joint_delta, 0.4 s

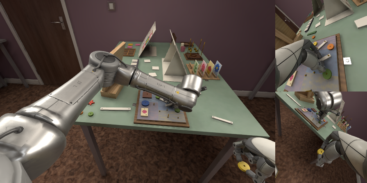R joints 117 81 -119 142 -122 41 -109, 419 -195 103, 0 0 -100, 88 48 0, 12, tips 17 32 122, 18 71 123, 7 48 73, -11 45 65. L joints 85 32 -91 97 58 -94 131, 698 66 23, 1 -1 -100, -70 -72 0, 1, tips 18 -39 122, 19 -64 123, 7 -48 69, -11 -45 62. Torso joints 612. Base. Head 23 37. Camera 135 32 524, 73 31 -61, 39 -92 0

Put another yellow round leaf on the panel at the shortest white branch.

R500500500500500500500488t499504499i500497499m500500499r500500499 L502501502500503498498503t500502500i500498500m500500500r500500500 B500500500 E500500
